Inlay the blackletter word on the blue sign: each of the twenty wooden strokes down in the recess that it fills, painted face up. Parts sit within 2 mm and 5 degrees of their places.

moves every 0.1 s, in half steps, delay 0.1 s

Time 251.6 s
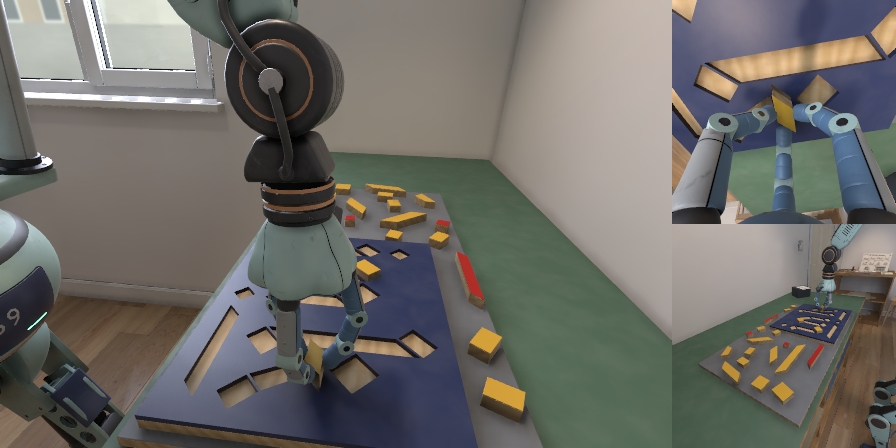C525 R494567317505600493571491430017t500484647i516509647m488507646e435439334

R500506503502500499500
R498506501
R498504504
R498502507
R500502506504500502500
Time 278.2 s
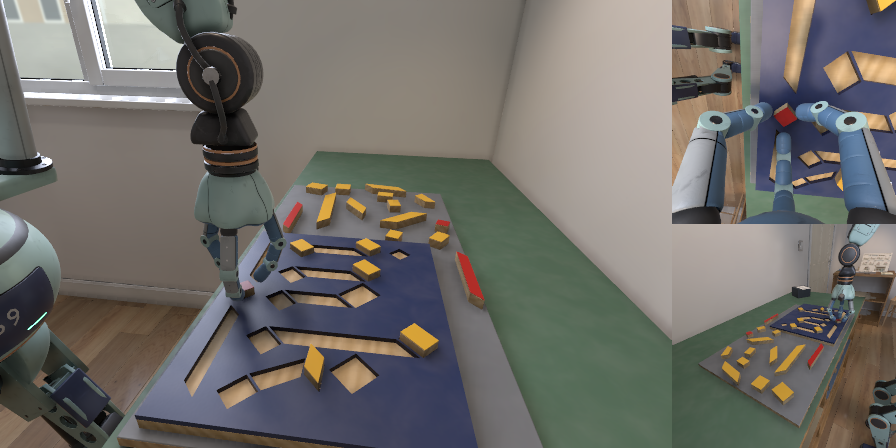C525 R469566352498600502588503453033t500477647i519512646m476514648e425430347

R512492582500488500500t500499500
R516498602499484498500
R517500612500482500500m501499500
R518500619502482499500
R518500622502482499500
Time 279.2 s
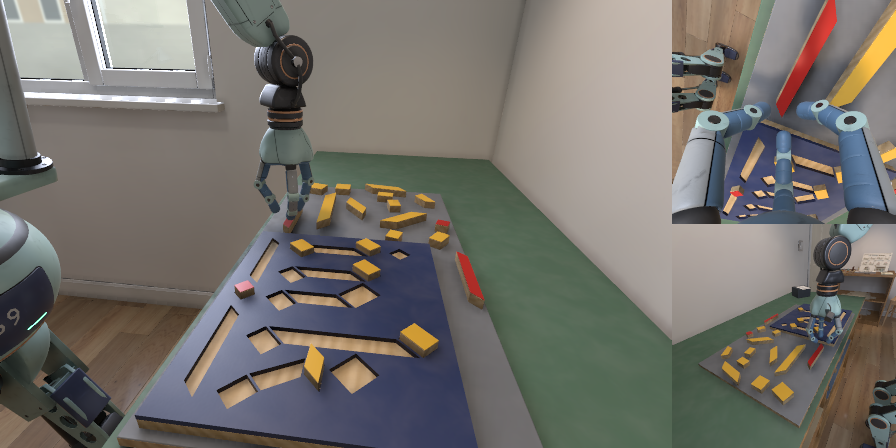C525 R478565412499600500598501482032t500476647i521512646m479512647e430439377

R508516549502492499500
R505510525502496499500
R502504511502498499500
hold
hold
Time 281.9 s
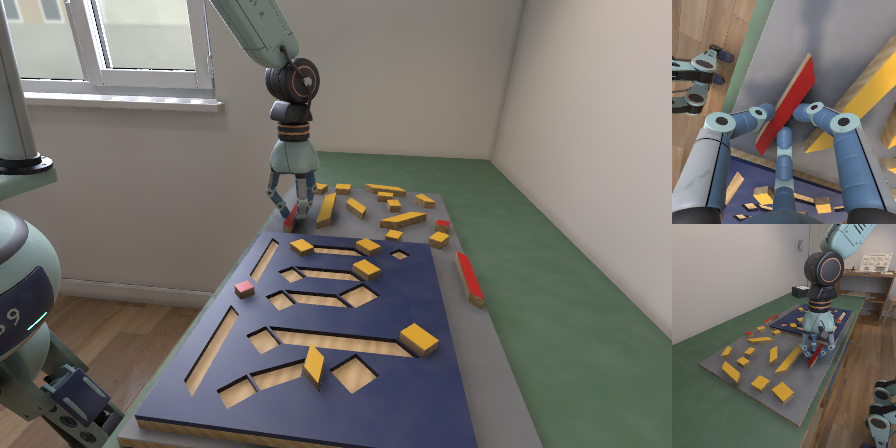C525 R479572419499600500599501487022t500480647i516510647m485510647e434445383

Rm506496499
Rt500502499i497498499m503497498
Rt500505498i493496498m503497497
R500498500
R500488500i497498499
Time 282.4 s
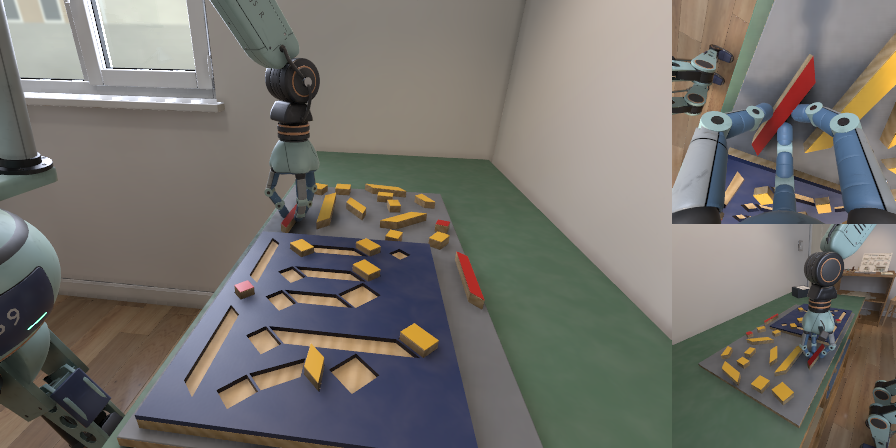C525 R479572419499600500599501487017t500479646i513508646m490507646e434445383

R499474496t500504499i500498500m501497499
R497462481i501498500m500496500
R494456463500500497500
R492470436
R488486413500498497500
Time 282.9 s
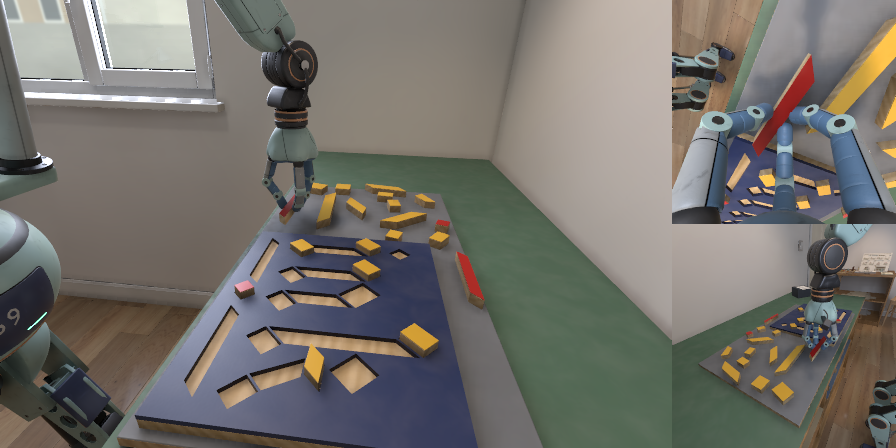C525 R479565415500600500599500487016t500479647i512508646m490507646e430440378

R485496397502498496500
R483500388i501497500m500496499
R484500390500500497500
R486500398499498496500
R490506421
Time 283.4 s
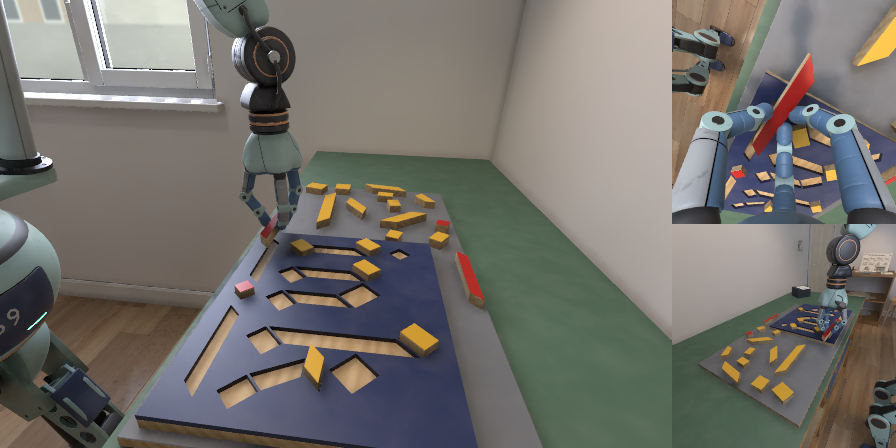C525 R475563384504600502599496488016t500478647i512507646m490507646e424430361

R493512446499500498500
R497514471
R498512489
R499508498
hold
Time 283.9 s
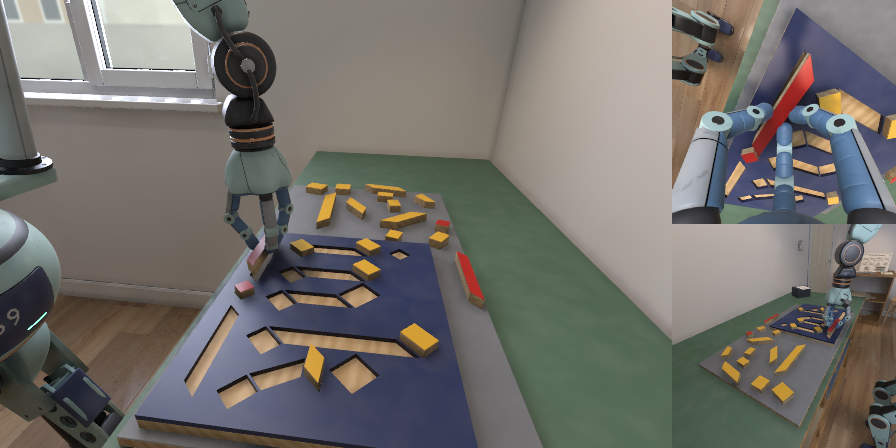C525 R473566374506600502599495488016t500478647i513507646m490506646e425430358

hold
hold
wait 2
R500500503
hold
hold
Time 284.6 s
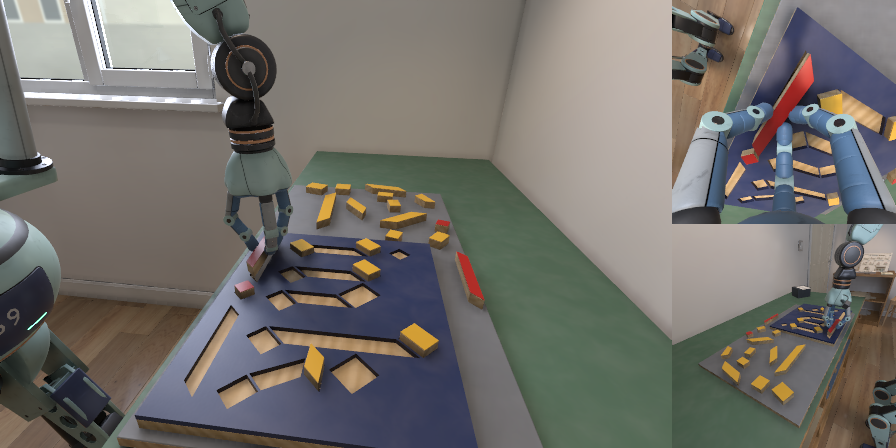C525 R473566374505600501599495488016t500478647i513507646m490506646e425430358

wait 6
R502502499500498497500
R502504499502496496500
R502504499502496496500
R502504499
R502506499
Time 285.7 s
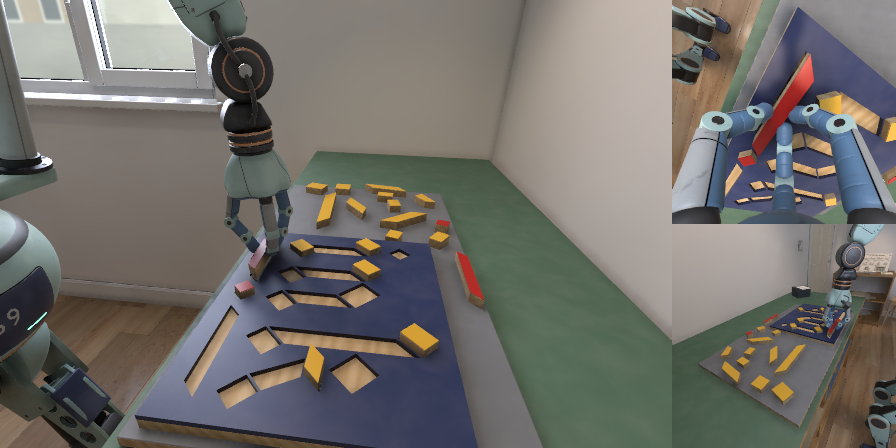C525 R474567374508600502599492490016t500478647i513507646m490506646e426430358

R500506500
R497504500
R496502498500500503500
R502502499499500508500
R504504499499500514500
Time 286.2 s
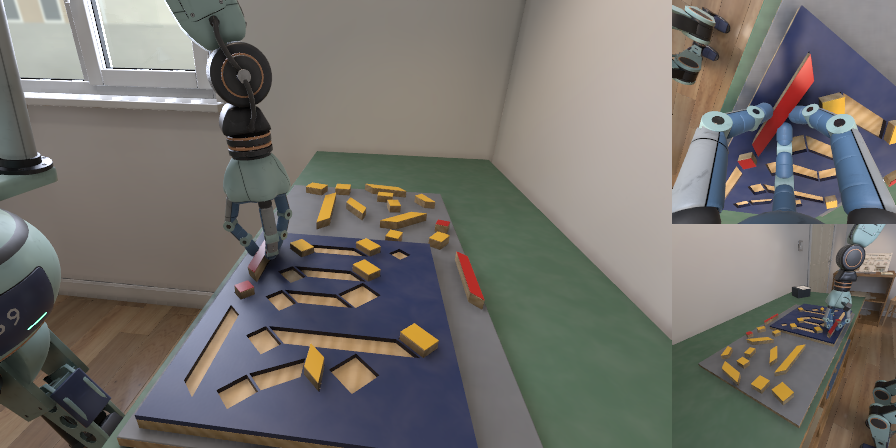C525 R473568374507600502599493490016t500478647i513507646m490507646e426431358

R507506499500500518500
R507508499500500516500
R503504500501500510500
hold
R500500500
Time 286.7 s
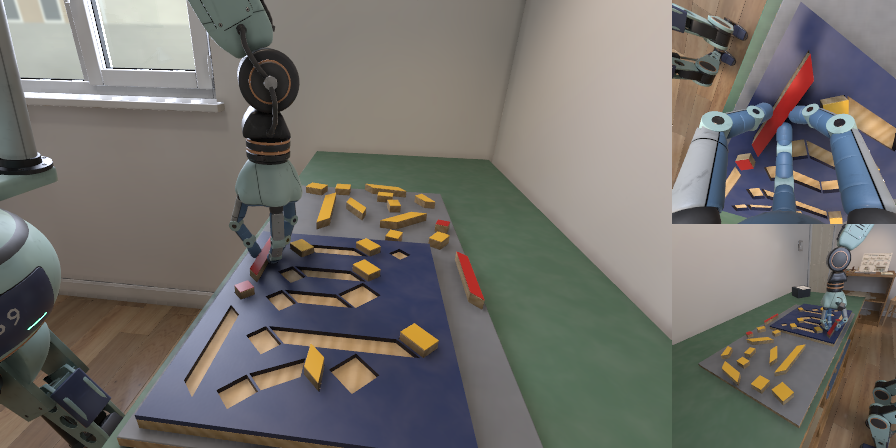C525 R474569374494600502599506490016t500478647i513507646m490506646e431435358

hold
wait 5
Rt500504498m500498499
Rt500502500i500499500m500499500
Rt500499500i501500500m499500500
Rt500497500i503502500m497501500
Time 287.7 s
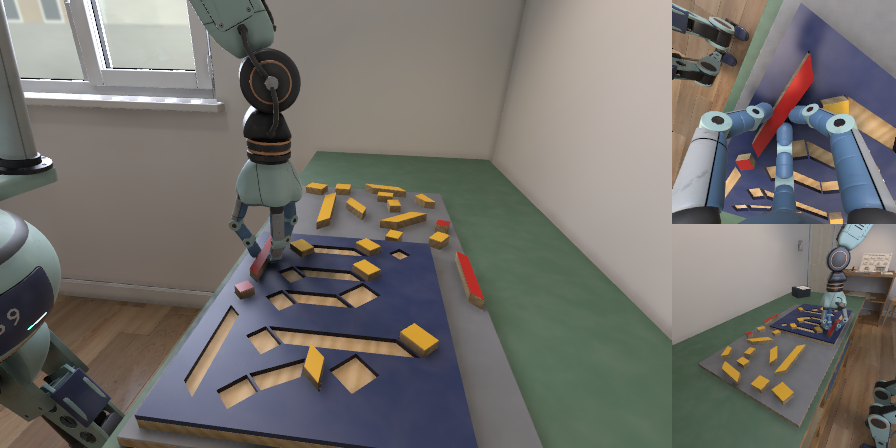C525 R474569374494600502599506490017t500478647i513507646m490507646e431435358

Rt500495499i505503500m495502500
Rt500492499i510506500m486507500
Rt500496500m489506501
Rt500501500i506504501
Rt500503500m495503501
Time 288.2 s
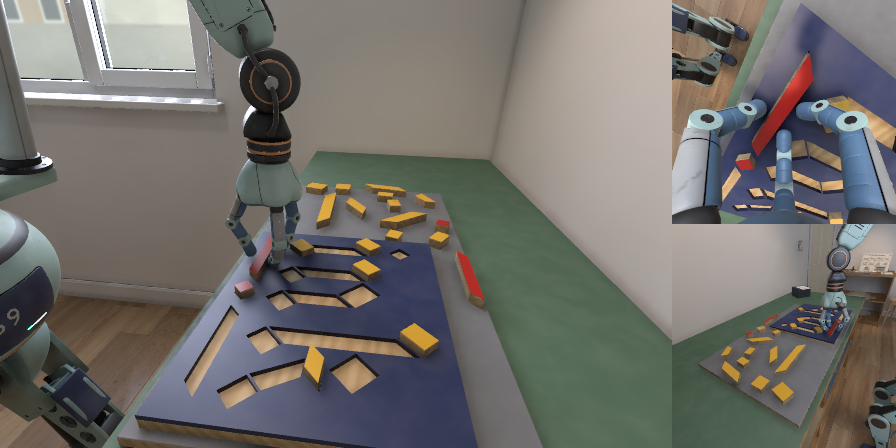C525 R474569374494600502599506490036t500470647i521512646m480512646e431435358

Rm495503501
R500500500
R500492500m496502501
R500484503
R502478517500502500500m500499500
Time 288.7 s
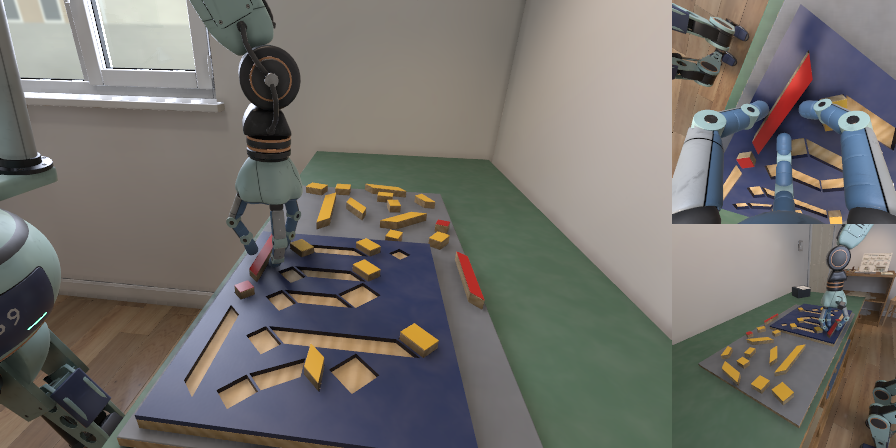C525 R474568374494600502599506490039t500473646i523514647m475515647e430434358

R506480534499504498500m502499500
R511486562499506498500
R513496586500508500500
R515500603500510500500
R516500608499510498500
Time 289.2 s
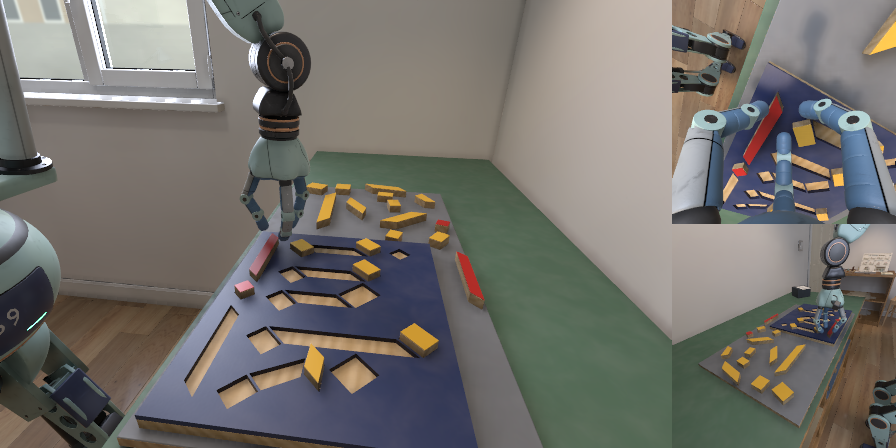C525 R477564393495600501599505484038t500473646i523514647m477514647e430435367

R516500610500512497500
R517500612500512497500
R517500615500512497500
R517500615500510497500
R517500612500510497500
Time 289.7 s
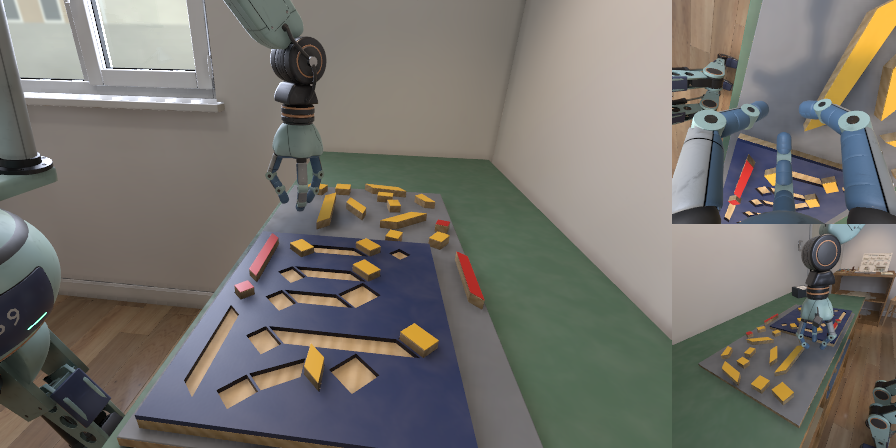C525 R481564421497600500597503474038t500473646i523514647m477514647e432442380

R516502610502512499500
R518502613502512499500
R519502611500510497500
R515506600500510497500
R512514587502508496500
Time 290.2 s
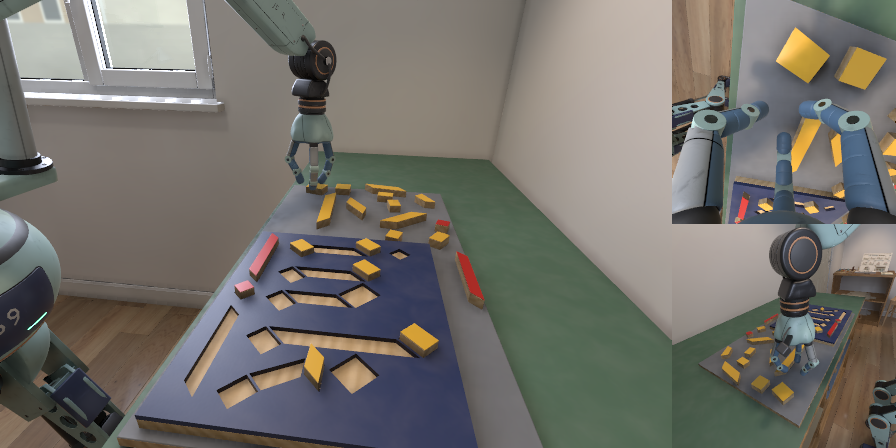C525 R486565454498600499593501463038t500473646i523514647m477514647e434460400

R508516562502506496500
R506514537502504499500
R504508517
hold
hold
